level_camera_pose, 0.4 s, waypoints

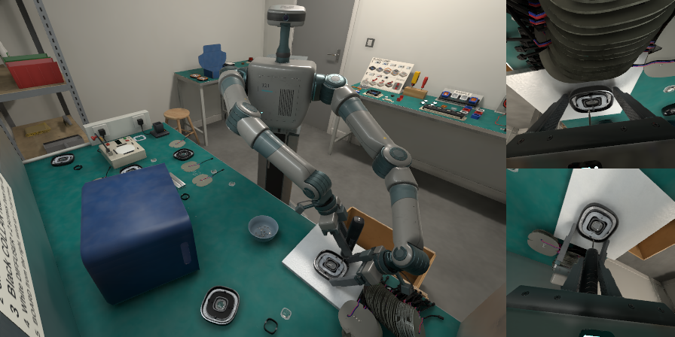R 329 675 523, 51 84 -21, 37 0 93, 34. L 332 792 513, -43 82 38, -67 0 -75, 109. Base. Camera 825, 1 57 82, 100 -2 0
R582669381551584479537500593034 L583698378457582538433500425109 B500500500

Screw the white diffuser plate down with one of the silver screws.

R582672380551583478539501592024 L583698378457582538433499425099
